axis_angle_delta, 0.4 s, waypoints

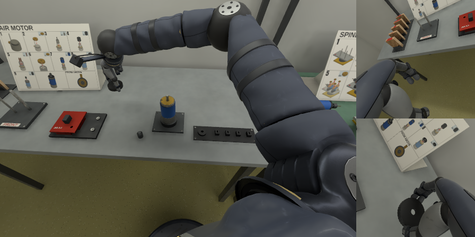R 691 -86 135, 0 0 -100, 100 7 0, 53, tips 15 11 124, 24 79 126, 7 79 125, -10 42 57, -22 41 52. L 435 432 221, 0 -1 -100, -100 0 0, 56, tips 15 -11 124, 24 -82 126, 7 -82 125, -10 -41 66, -21 -39 59. Base. Head -31 50. Camera 116 -39 528, 55 -33 -76, -52 -86 0

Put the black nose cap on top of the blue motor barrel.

right position: -9.3 -6.8 3.1; rotation: 0.00 0.02 1.00 34.2; gripper: 3.8; thumb: 0.2 2.3 -0.3; index: -0.1 -1.2 -0.2; middle: 0.0 -1.0 -0.2; ring: -0.1 0.1 -0.1; little: 0.0 0.1 -0.1
left position: 0.0 -0.1 0.1; rotation: 0.93 -0.35 0.02 0.1; gripper: 5.6; thumb: 0.0 0.0 0.0; index: 0.0 0.0 0.0; middle: 0.0 0.0 0.0; ring: 0.0 0.0 0.0; little: 0.0 0.0 0.0
base: 0.0 0.0 0.0
